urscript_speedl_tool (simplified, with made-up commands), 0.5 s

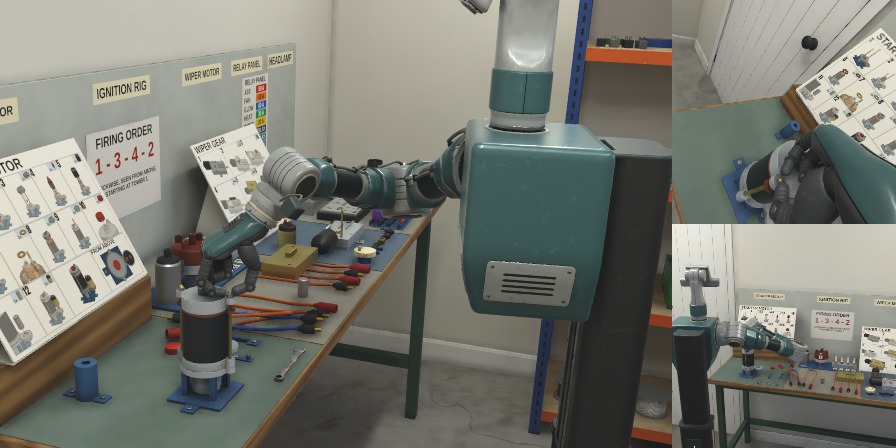R -157 479 1186, 0 100 0, -97 0 -26, 3, tips 17 32 107, 19 55 108, 7 45 63, -10 43 56, -22 42 51. Base. Camera 656, 1 28 96, 100 -4 0

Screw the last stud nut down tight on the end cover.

speedl(in_tool([0.001, 0.001, 0.000, 0.00, 0.00, -0.03]), a=5)
rq_move(231)
set_thumb([0.000, -0.004, 0.000])
set_index([-0.002, 0.011, 0.000])
set_middle([0.000, -0.002, 0.006])
set_ring([0.001, -0.002, 0.004])
set_little([-0.001, -0.003, 0.005])
set_base([0.000, 0.000, 0.000])
